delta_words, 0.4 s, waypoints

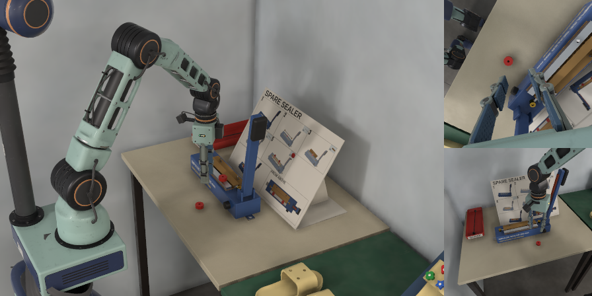R -45 1058 1706, 1 100 0, 20 0 98, 45. Camera 1979, 0 50 87, 100 0 0

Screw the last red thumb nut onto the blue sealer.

R left 17 down 8 near 12 ccw 42
